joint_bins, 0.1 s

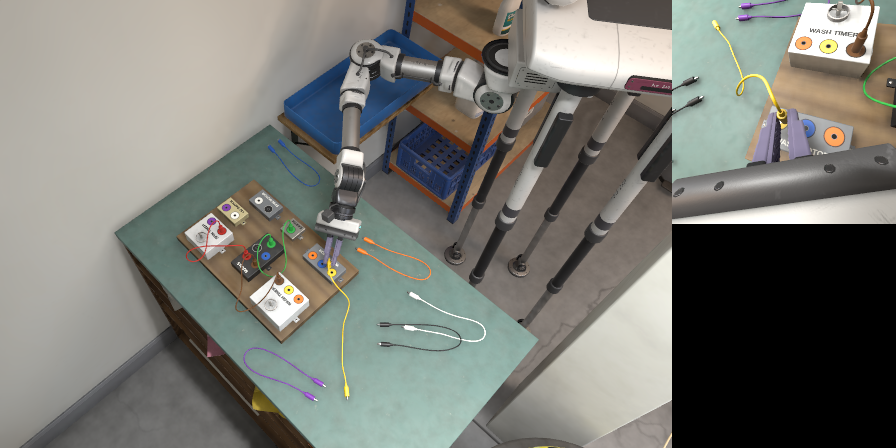R joints 15 88 -104 112 -115 35 25, 607 446 84, 9 70 -71, 99 -13 0, 10. Torso joints 683. Base. Camera 497 1159 1385, 7 -53 -84, -99 -17 2

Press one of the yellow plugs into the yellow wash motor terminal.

128 128 128 128 128 128 128 0 128 128 128 128
